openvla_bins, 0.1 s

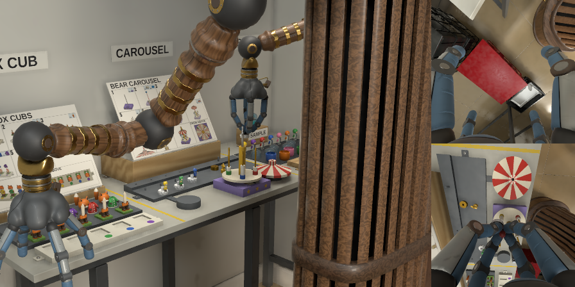R 115 -57 2109, -1 97 26, 6 26 -96, 11, tips 0 -16 179, 14 0 179, 1 15 179, -13 0 179. L -373 268 1288, 0 97 25, 76 -16 63, 195, tips 0 110 179, 110 0 179, 0 -110 179, -110 0 179. Base. Camera 1487, 0 -97 -25

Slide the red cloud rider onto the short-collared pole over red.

135 126 117 129 104 121 0 128 128 128 128 128 128 128 128 128 128 128 128 128 128 128 128 128 128 255 128 128 128 128 128 128 128 128 128 128 128 128 128 128 128
